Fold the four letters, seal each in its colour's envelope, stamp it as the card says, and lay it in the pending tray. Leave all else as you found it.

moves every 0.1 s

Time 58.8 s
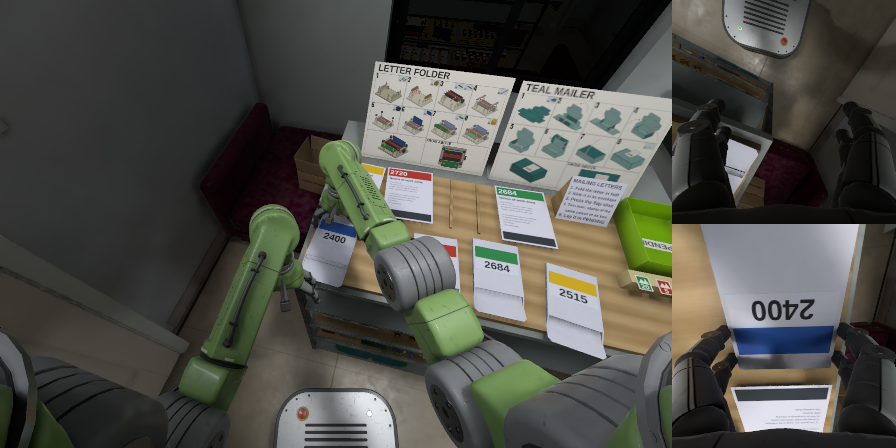C555 R502675366499600497405500531115t519434647i518565647m482565647r482434647e529604295 L469668309494600492403493479126t518574647i518426647m482426647r482574647e450615242 E500555

R499495493489500504500 L497501490509500498500
R498494491486500505500 L497497491511500497500
R498493491484500505500 L499495495512500496500
R498494491485500505500 L500494500511500496500
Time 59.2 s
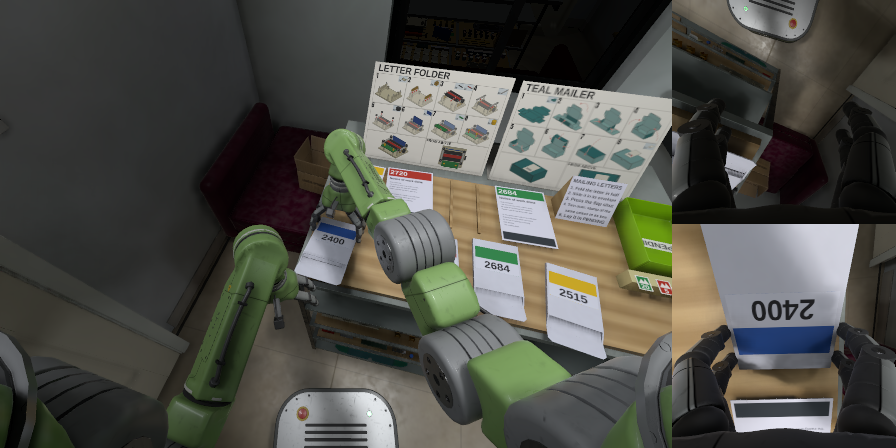C555 R501673363494598480405500531115t519434647i518565647m482565647r482434647e529597303 L468667307498600506402500479126t518574647i518426647m482426647r482574647e447619231 E500555

R499495494489500504500e500490514 L502493504509500497500e498523493
R499497496493500503500e500497507 L503491506507500498500e500523501
L503488507505500499500
L503486507503500499500
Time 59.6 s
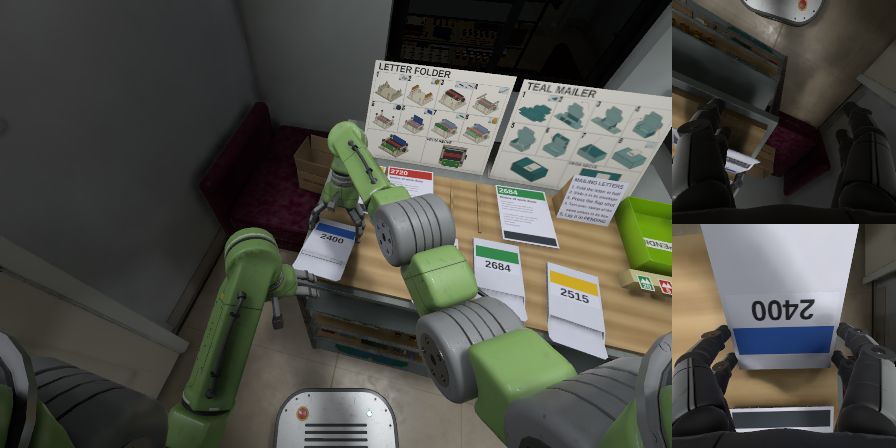C555 R500671361490595469405500531115t519434647i518565647m482565647r482434647e529594308 L469661310502599517402506479126t518574647i518426647m482426647r482574647e447624229 E500555

L504485508
R501499499501500499500 L504487510
R501500501504500499500 L505492513497500501500
R501501502506500498500 L506498516495499502500
